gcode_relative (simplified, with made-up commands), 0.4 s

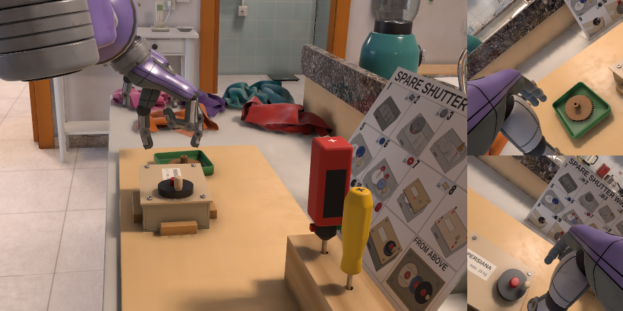R 492 -48 166, 1 0 -100, 100 0 1, 39, tips 15 10 124, 15 84 125, 6 43 74, -10 40 66. L 475 270 149, 0 0 -100, -100 1 0, 85, tips 15 3 124, 21 -96 126, 4 -97 125, -12 -98 122. Base. Camera 414 -905 445, 19 92 -33, 98 -19 3

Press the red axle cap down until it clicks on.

T1 G91 G1 X-27.3 Y-67.6 Z32.1 A0.0 B0.0 C0.0 S39.0
T2 G91 G1 X0.0 Y0.0 Z0.0 A0.0 B0.0 C0.0 S84.7
